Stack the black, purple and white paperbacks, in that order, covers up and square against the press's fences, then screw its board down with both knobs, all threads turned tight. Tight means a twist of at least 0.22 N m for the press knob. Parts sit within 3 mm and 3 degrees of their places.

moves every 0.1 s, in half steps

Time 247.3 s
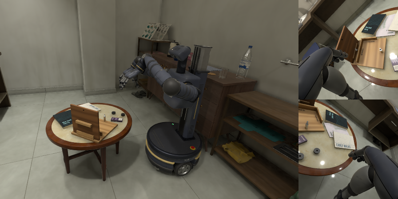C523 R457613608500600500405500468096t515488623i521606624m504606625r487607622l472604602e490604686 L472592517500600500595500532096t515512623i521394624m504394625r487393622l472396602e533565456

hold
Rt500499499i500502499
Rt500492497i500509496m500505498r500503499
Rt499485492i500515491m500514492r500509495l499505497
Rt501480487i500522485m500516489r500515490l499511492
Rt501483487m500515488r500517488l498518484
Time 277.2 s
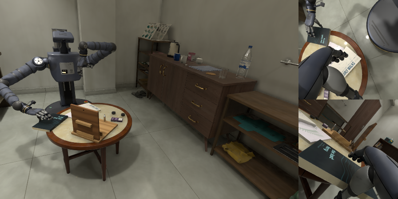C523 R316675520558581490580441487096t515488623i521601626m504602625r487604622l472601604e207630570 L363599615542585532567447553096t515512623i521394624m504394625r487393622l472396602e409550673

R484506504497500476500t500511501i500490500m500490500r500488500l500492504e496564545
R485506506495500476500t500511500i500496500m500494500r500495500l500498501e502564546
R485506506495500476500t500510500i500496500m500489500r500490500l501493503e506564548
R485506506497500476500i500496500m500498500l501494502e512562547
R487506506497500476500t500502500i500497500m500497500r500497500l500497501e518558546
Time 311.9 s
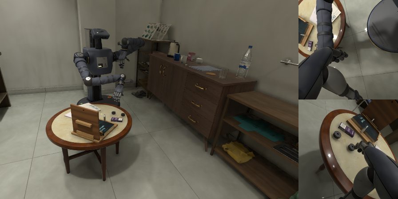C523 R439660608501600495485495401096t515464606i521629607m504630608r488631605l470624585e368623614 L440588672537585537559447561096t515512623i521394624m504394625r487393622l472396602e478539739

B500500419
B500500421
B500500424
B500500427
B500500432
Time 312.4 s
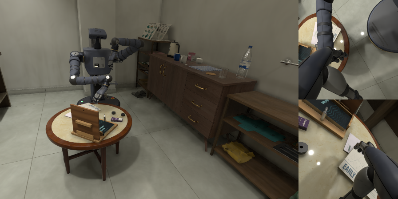C523 R402660589499600495458495410096t515464606i521629607m504630608r488631605l470624585e335623615 L422588650547585525574447541096t515512623i521394624m504394625r487393622l472396602e477539703

B500500438
B500500444
B500500451
B500500459
R502498500 B500500468
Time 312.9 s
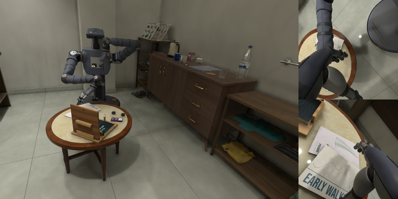C523 R375660583498600495441495419096t515464606i521629607m504630608r488631605l470624585e314623621 L407588639551585516581447526096t515512623i521394624m504394625r487393622l472396602e470539679

B500500477
B500500486
R502500502 L502500502
hold
R502500500
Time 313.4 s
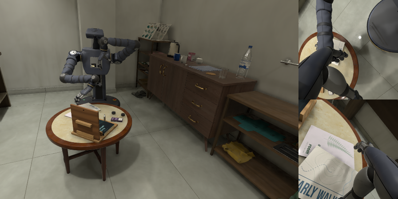C523 R371660582498600495438495421096t515464606i521629607m504630608r488631605l470624585e309623624 L404588638551585514582447524096t515512623i521394624m504394625r487393622l472396602e468539673

hold
hold
R500504500t500501501i500500501m500499501r500499501l500500501
R506528503t500502502i500499501
R513556504t500505504i500497502m500498501
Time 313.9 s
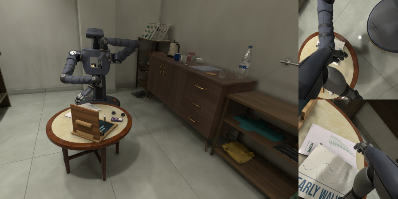C523 R372664583498600495438495421096t515465607i521629608m504630609r488630606l470623585e310624624 L404588638551585514582447524096t515512623i521394624m504394625r487393622l472396602e468539674

R513560504500498498500t500501501i500499501m500499500
R508552503
R504544501
R502536500
R500520500
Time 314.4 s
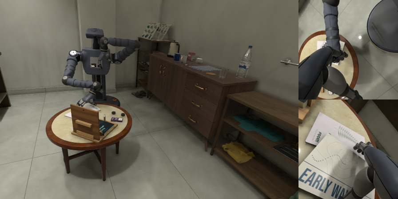C523 R374676583499600495439495421096t515466608i521628608m504629609r488630606l470623585e312629628 L404588638551585514582447524096t515512623i521394624m504394625r487393622l472396602e468539674

hold
hold
Rt500502503i500495504m500497504r500495504l501498502
Rt500509508i500494505m500491509r500494505l502493508
Rt500506505m500495504r500494505
Rt500502502i500495504m500494504r500494504l501498502
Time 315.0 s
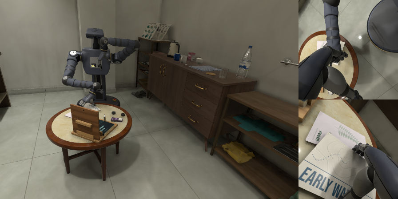C523 R374676583499600495439495421096t515470612i521623613m504623616r488624611l471618591e312630628 L404588638551585514582447524096t515512623i521394624m504394625r487393622l472396602e468539674

Rt500499498i500499500m500499499r500494505l500496504
Rt500503501i500498501m500498501
Rt500505502m500499500r500499500l500498502
Rt500506504i500497502m500498501r500496501l500499501
hold
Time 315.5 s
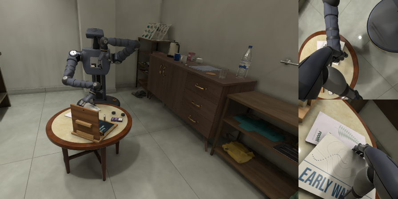C523 R373676583499600495439495421096t515471612i521621614m504621616r488620613l472614595e312630628 L404588638551585514582447524096t515512623i521394624m504394625r487393622l472396602e468539674

Ri500496502r500498501
Rt500505503i500496502m500497501r500498501l500499501
R498502502500498500500t500506504i500495503m500496502
R494502513500488502500t499507504i500493504m500494503r500497501l500498502e479498497
R485502526502478502500r500496502e461498497
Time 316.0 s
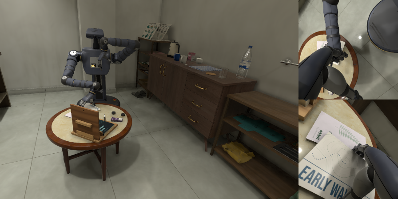C523 R373676585499600495444495417096t518472614i521621615m504620617r488619614l472612597e310629628 L404588638551585514582447524096t515512623i521394624m504394625r487393622l472396602e468539674

R480502535502470502500t496506503i500493503m500495502e447502499
R479502539502464502500t495505502i500495502m501497501r500498501e440502502
R477504543502462502500t495503501i501496502r500497501e438500504
R477504543504462499500t495502500
R477504543504462499500t496501500
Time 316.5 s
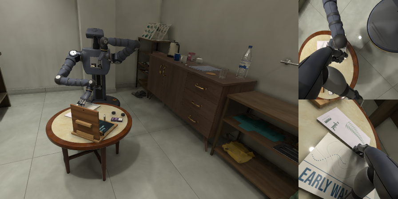C523 R367677596500600498474498403096t515473614i521621615m504620617r488620614l472612597e294629628 L404588638551585514582447524096t515512623i521394624m504394625r487393622l472396602e468539674

R477502541504464499500t498500500i500496502
R477504541502464500500m500497501r501497502
R477506541502464500500
R481506537502468502500r500497502
R484504528500474502500r500495502e464486505
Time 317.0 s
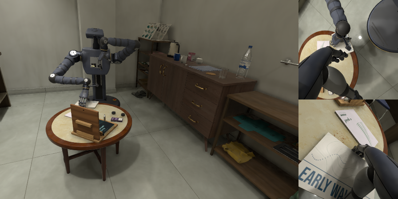C523 R361677606500600500506500400096t516472614i521620615m504620617r488619614l472612597e280628631 L404588638551585514582447524096t515512623i521394624m504394625r487393622l472396602e468539674

R490504517500486500500
hold
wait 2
R500502500t499501500i500498501m500498500r500498501
R500500500t500501500i500500501m500500501r500500501
R500494500t500498499i500502499m500502499r500502499l500502499
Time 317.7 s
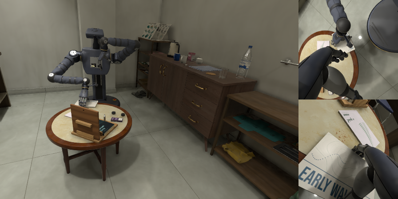C523 R360677608500600501510501400096t517473614i521622615m504621617r488620614l472612597e277626631 L404588638551585514582447524096t515512623i521394624m504394625r487393622l472396602e468539674

R500482500t499496498i500502498m500503498r500502498l500503497
R502452500t499495497i500503496m500504496r500502497l500504496
R502424500t500494494i500508493m500508492r500509492l499508493
R502406500t500495495m500507493r500507494l497511489e505460475
R500402500500498500500r500507494l498509491e507454473
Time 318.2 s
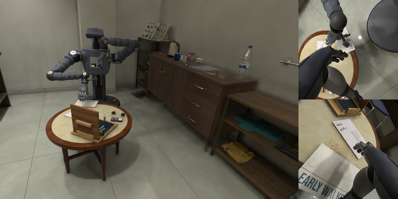C523 R361660608500600500510500400096t516464608i521629608m504629609r488628607l471620590e277621628 L404588638551585514582447524096t515512623i521394624m504394625r487393622l472396602e468539674

R500414500t499499498e507460477
R500434500l499504495
R500462500
hold
hold
hold
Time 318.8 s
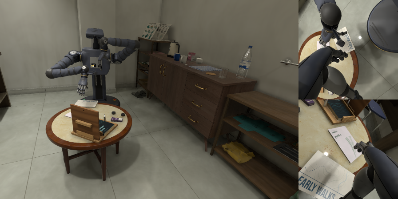C523 R361648608500600500510500401096t515464606i521630607m504630608r488630605l470624585e279614624 L404588638551585514582447524096t515512623i521394624m504394625r487393622l472396602e468539674

R502500498
R505500489500502500500
R511498472498506498500
R518498455496510497500e518508498
R522498439496512497500e528516498
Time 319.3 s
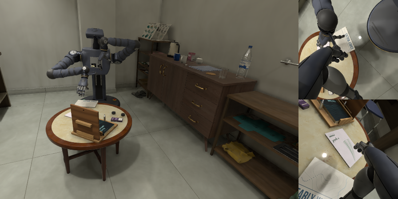C523 R364648600502600498505498400096t515464606i521630607m504630608r488630605l470624585e281615623 L404588638551585514582447524096t515512623i521394624m504394625r487393622l472396602e468539674

R524500424496514497500e532514496
R523502414495518495500e538516497
R522502408495520495500e542518499
R516508407498522496500e546514498
R510514408498522498500e546514500
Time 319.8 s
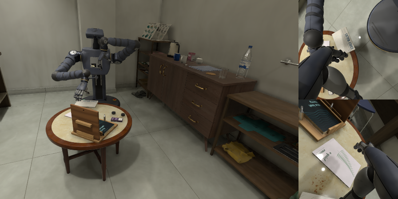C523 R369649576504600496487496401096t515464606i521630607m504630608r488631605l470624585e292619623 L404588638551585514582447524096t515512623i521394624m504394625r487393622l472396602e468539674

R505520413498522500500e547516502
R498526422500520500500e547516502
R493532434502520502500e543514505
R491534447502516504500e539512505
R491532459502514504500e533510506
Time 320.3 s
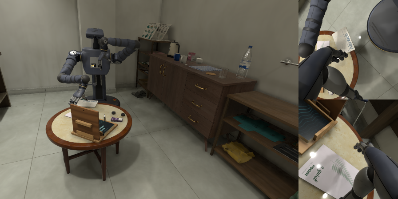C523 R368657558501600498470499405096t515464606i521630607m504630608r488631605l470624585e304622623 L404588638551585514582447524096t515512623i521394624m504394625r487393622l472396602e468539674

R490528471502512502500e527510507
R491522481502508502500e519508506
R495514491502504502500
R498506496
hold
hold
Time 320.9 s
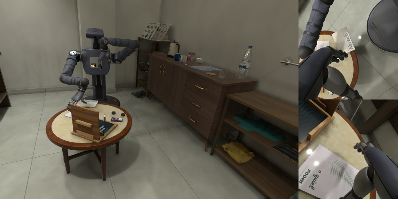C523 R366661554500600500465500406096t515464606i521630607m504630608r488631605l470624585e309624624 L404588638551585514582447524096t515512623i521394624m504394625r487393622l472396602e468539674

hold
R500530500t500501501i500498501r500498502l500499501
R498560500t500504503i500496502m500499501
R498566502t500501501i500498501m500500501
R498554502t500503502i500498501m500499500
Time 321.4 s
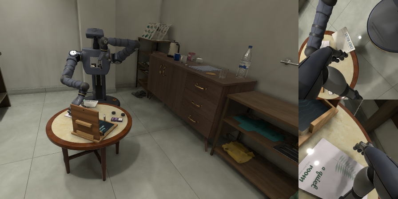C523 R366672554500600500465500406096t515466608i521627609m504630609r488629607l470621588e309628626 L404588638551585514582447524096t515512623i521394624m504394625r487393622l472396602e468539674

R500544500t500503502i500499501m500499500
R500536500i500498501
R500520500i500499501m500499501
Rt500501501i500499501
Rt500497499i500502499m500501500
Rt500500501i500501500m500501500r500495504l501499502
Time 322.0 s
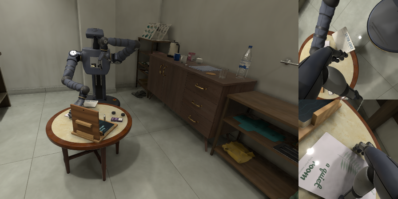C523 R366678554500600500465500406096t515469610i521626610m504628609r488629607l470621588e310630628 L404588638551585514582447524096t515512623i521394624m504394625r487393622l472396602e468539674

Rt500502503i500497503m500496504l501496505
Rt500504503r499495504
Rt500503503i500495504m500495504r499495504
Ri500495504m500495504
Rt500502501m500495504l500501499
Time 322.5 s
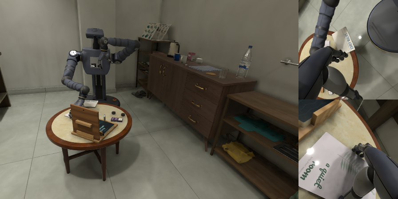C523 R366678554500600500465500406096t515471614i521621614m504624614r487621613l472615594e310630628 L404588638551585514582447524096t515512623i521394624m504394625r487393622l472396602e468539674

Rt500499499i500500499m500499500r500498502l500499500
Rt500502500i500499499
Rt500502501i500499500
Rt500504502i500498502m500498501r500501499l499504497
Ri500498502r500497501l499502499
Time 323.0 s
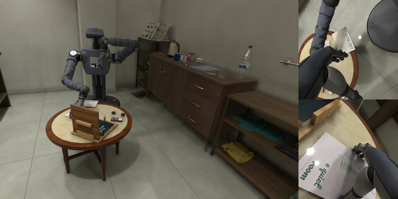C523 R366678554500600500465500406096t515472613i521620614m504623614r487620614l473613596e310630628 L404588638551585514582447524096t515512623i521394624m504394625r487393622l472396602e468539674

hold
R500502500r500498501
R496502501t499503502i500496502m500497502l500498502
R474502499500490500500
R447502497500478500500r500497501
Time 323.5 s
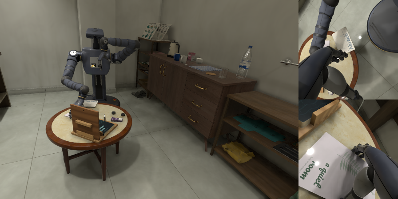C523 R364678554500600499468499405096t516474615i521619615m505621615r487619614l472613596e307631628 L404588638551585514582447524096t515512623i521394624m504394625r487393622l472396602e468539674

R431502495500470500500t499504502i500496503l500499501e410502506
R427504495502466500500e404498508
R429504499502466500500t498503501i500496502r501499501e411496512
R436504502502464500500t497501500i500497501
R442504503502464500500t497500500i500498501m499500501r501498501
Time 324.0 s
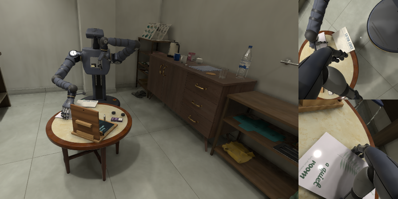C523 R346678554500600500499500400096t516475615i521620616m505621616r488620614l472612597e284630631 L404588638551585514582447524096t515512623i521394624m504394625r487393622l472396602e468539674

R446504505500464500500t498499499r500497501
R452502506500462500500
R457502508502462500500i500498501r500498501
R461502507502464498500r500499500
R463502509502464498500
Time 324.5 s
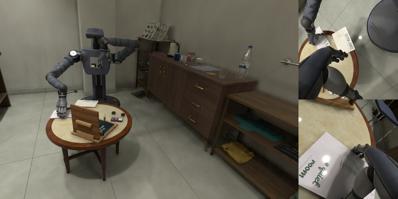C523 R334678556500600500533500406096t515473614i521620616m504622616r487619615l472612597e269627635 L404588638551585514582447524096t515512623i521394624m504394625r487393622l472396602e468539674

R467502508502464500500t499499500
R471502510500464500500r500500501
R473502512500464500500t499500500r500501500
R473502512502464500500r500499500
R477502511502464500500t499502501r500498501
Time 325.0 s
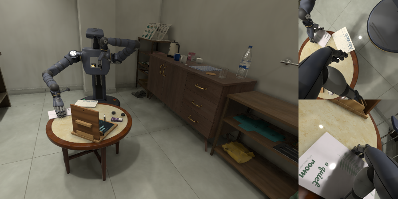C523 R326678558500600500563500422096t515473614i521620616m503622616r487619615l472612597e260623638 L404588638551585514582447524096t515512623i521394624m504394625r487393622l472396602e468539674

R479502511500464500500r500499500
R483502510500468500500m501498501e490488501
R485500508500474500500t499500500r500499501
R491500505500486500500m501499500r500499500
Rt499499499
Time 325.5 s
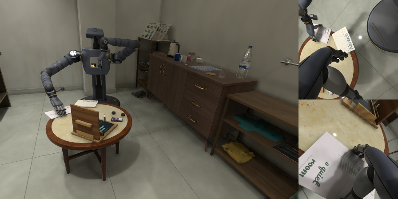C523 R322678561500600499580499440096t515473615i521620616m504621616r487619615l472612597e258620639 L404588638551585514582447524096t515512623i521394624m504394625r487393622l472396602e468539674

R500502500502498500500r500499501
Rm500499500r501500500
Rt500501501
Rm500499501r500499500
Rt500501500i500499500m500500501r499500500
Rt500499499i500501499m500501499r499501500l500501499
Rt500497498i500502498m500503498r500502499l500502498
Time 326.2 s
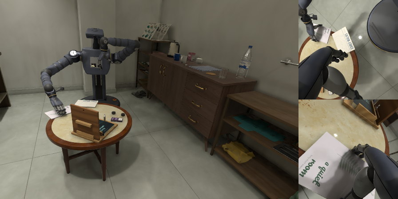C523 R322678561500600500581500441096t516474615i521621615m504621616r487619614l472612597e258620639 L404588638551585514582447524096t515512623i521394624m504394625r487393622l472396602e468539674

Rt499494496i500503497m500504496r500503497l500504497
Rt500495496i500504497m500505496r500505496
Rt500496496i500507495m500504496r500507494l500508492
Ri500505496r500506495l498510490
Rl498507492
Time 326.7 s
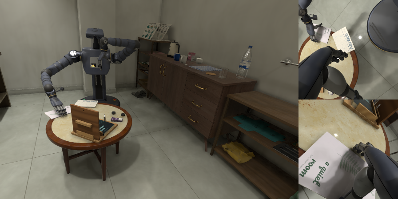C523 R322678561500600500581500441096t515466609i521628610m504627611r487627608l472618592e258621639 L404588638551585514582447524096t515512623i521394624m504394625r487393622l472396602e468539674

Ri500500499l499504495
R500496500498502498500l499503497
R498482502493504493500l500501499
R495470505488506485500t500501501r500498502l500500501
R493474507485506480500t500503502i500499501
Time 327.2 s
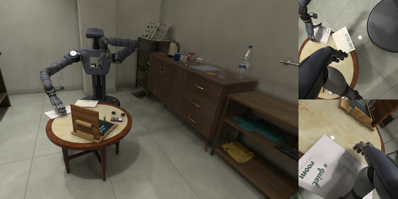C523 R322675561506600495579492439096t515466609i521628609m504628610r487628607l470623586e254620642 L404588638551585514582447524096t515512623i521394624m504394625r487393622l472396602e468539674

R491490509485504480500t500502503i500497503m500497503r500497503
R489500509486502482500t500504504i500496504m500496504r500495504l501496504
R487502510486500482500t500507506i500492507m500492507r500491507l502493507
R487502512486500482500t500510506i500489508m500490508r500494504l501491508
R487504512486500482500t500505503i500497501m500499500r500496503l501496504
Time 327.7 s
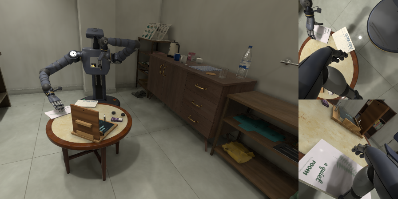C523 R320673563523595481574470440096t515474616i521620616m504620617r487619614l472616593e247622651 L404588638551585514582447524096t515512623i521394624m504394625r487393622l472396602e468539674

R489506511486500482500t500497498i500496503m500497502r500496502
R489506509486500482500t500501500i500490506m500490506r500491506l500493506
R489506509486500482500t500507504r500488507l500489508
R489506511486500482500t500510506i500486507m500487506r500488505l500489507
R489506511486500482500t500509505i500488503m500487502r500488502l500494504
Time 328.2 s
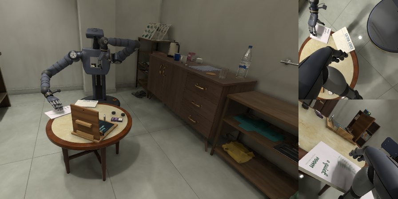C523 R317674566539586468567450446096t515481620i521607623m504608624r487607621l472604602e246630661 L404588638551585514582447524096t515512623i521394624m504394625r487393622l472396602e468539674

R487506510486500482500t500507504i500489502m500488501l500495503
R487508510486500482500t500511503m500489500r500495500l500495503
R489508511486500482500t500512502i500493500m500493500r500492500l500494503
R489506511486500482500t500514502i500495500m500495500r500489500l500491504
R489506509486500482500t500511500i500492500m500492500r500488500l500491504
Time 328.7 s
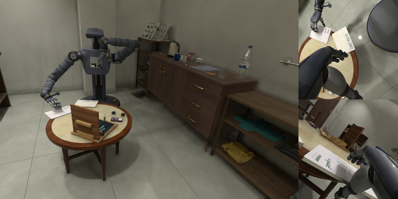C523 R314675568553573457557432454080t515498625i521592625m504593625r487593622l472596607e253644672 L404588638551585514582447524096t515512623i521394624m504394625r487393622l472396602e468539674

R489508509486500484500t500508499i500490500m500489500r500490500l500491503e531534522
R489508511486500484500t500509499i500489500m500492500r500493500l500489501e531530520
R489506509486500482500t500511500i500489500m500490500r500495500l500490500e535530518
R491506509486500482500t500511500m500492500r500492500e536528513
R491506509486500482500t500511500i500495500m500489500r500489500l500496500e535524508
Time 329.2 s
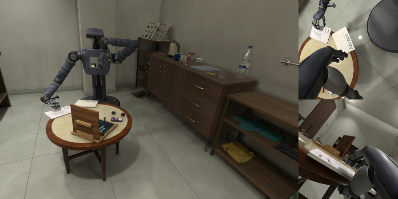C523 R312677570564557448544418464050t515513624i521577626m504578625r487580622l472580609e262653678 L404588638551585514582447524096t515512623i521394624m504394625r487393622l472396602e468539674

R491506509486500482500t500510500i500492500r500492500l500492500
R493506507486500482500t500510500i500489500m500493500r500493500l500489500
R497506504486500482500t500510500i500494500m500495500r500495500l500489500e547522492
R504506499488500485500t500503500i500494500m500495500r500495500l500495500
R511506493493500491500t500504500m499495500r500495500l500497500
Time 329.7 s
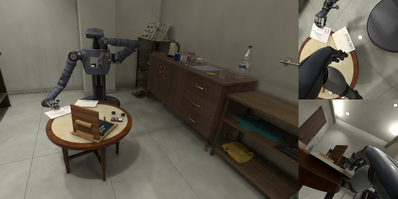C523 R311678572572538442530408476025t515527624i521567626m505567625r488568622l472567609e273658677 L404588638551585514582447524096t515512623i521394624m504394625r487393622l472396602e468539674

R513502488t500503499i500496499m500499499r500496500
R515500488t501511497i500494498m500498499
Rt500501500i500498500m500499500
R504500498t500505499i500497500m500498500
R500500500t500507498i500496499m500497499
